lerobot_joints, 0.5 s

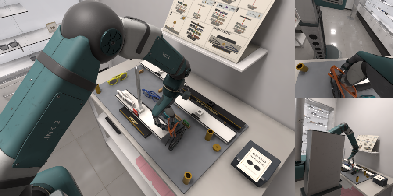R joints 84 47 88 69 -129, 77 -469 143, -46 -8 -88, 54 77 -35, 4, tips 15 38 123, 21 57 124, 4 58 124. Torso joints 719. Base. Camera -180 -161 712, 55 -44 -71, -65 -76 -3
{"j1.pos": 83.5, "j2.pos": 47.1, "j3.pos": 87.7, "j4.pos": 68.7, "j5.pos": -129.0, "grip.pos": 5, "thumb_x.pos": 15.4, "thumb_y.pos": 38.0, "thumb_z.pos": 122.9, "index_x.pos": 21.3, "index_y.pos": 57.0, "index_z.pos": 124.1, "middle_x.pos": 4.0, "middle_y.pos": 57.9, "middle_z.pos": 124.4, "t1.pos": 718.7, "forward.pos": 0.0, "left.pos": 0.0, "turn_left.pos": 0.0}

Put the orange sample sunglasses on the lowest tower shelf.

{"j1.pos": 78.9, "j2.pos": 51.5, "j3.pos": 82.2, "j4.pos": 80.4, "j5.pos": -158.6, "grip.pos": 0, "thumb_x.pos": 15.6, "thumb_y.pos": 40.8, "thumb_z.pos": 122.0, "index_x.pos": 21.1, "index_y.pos": 55.4, "index_z.pos": 123.5, "middle_x.pos": 4.1, "middle_y.pos": 57.1, "middle_z.pos": 123.7, "t1.pos": 718.6, "forward.pos": -0.1, "left.pos": 0.0, "turn_left.pos": 0.0}
